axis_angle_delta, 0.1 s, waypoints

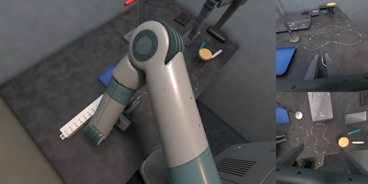R 550 -156 304, 0 0 -100, 0 -100 0, 128. L 497 159 19, 30 -77 -56, -93 -36 0, 22. Camera 334 293 644, 30 -26 -92, -48 -87 9

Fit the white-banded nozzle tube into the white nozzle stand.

right position: 0.1 -0.1 -0.1; rotation: -0.46 -0.89 -0.06 0.1
left position: 0.0 0.0 -0.2; rotation: 0.15 -0.37 0.92 0.5
